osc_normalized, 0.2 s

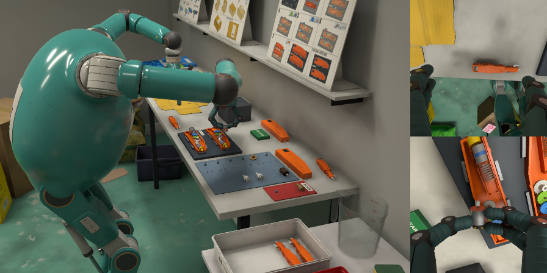R 494 -2 49, 1 0 -100, -94 34 0, 14, tips 0 -16 130, 12 15 131, -12 15 131. L 368 273 106, -1 0 -100, 0 -100 0, 126, tips 0 75 145, 12 -74 147, -12 -74 147. Base. Camera -22 -1415 661, 27 88 -39, 95 -30 -2

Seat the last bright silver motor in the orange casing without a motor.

[-0.064, 0.238, -0.007, 0.003, -0.001, 0.301, 1.00, 0.000, 0.000, 0.000, 0.000, 0.000, 0.000, 0.000, 0.000, 0.000, 0.000, 0.000, 0.000, 0.000, 0.000, 0.000, -1.00, 0.000, 0.000, 0.000, 0.000, 0.000, 0.000, 0.000, 0.000, 0.000, 0.000, 0.000, 0.000]
